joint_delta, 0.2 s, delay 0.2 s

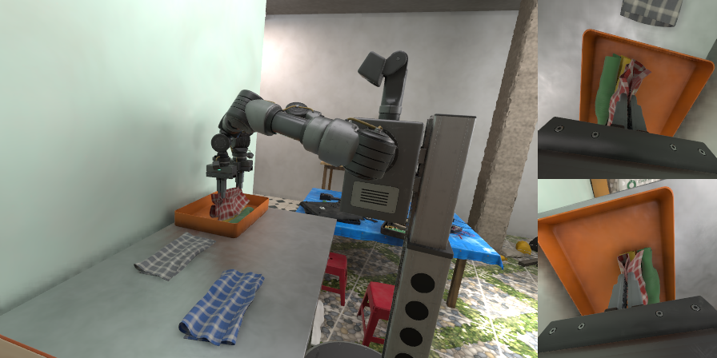R joints 104 1 -123 56 -73 32 46, 639 -125 129, -5 0 -100, -99 -14 5, 4. L joints 104 -4 -120 58 -72 31 70, 615 53 129, -5 -1 -100, 99 14 -5, 4. Torso joints 675. Base. Camera -1 984 452, 40 -89 -21, -90 -42 8

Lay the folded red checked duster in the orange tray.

R477482479455512510482498 L478489482465512503483498
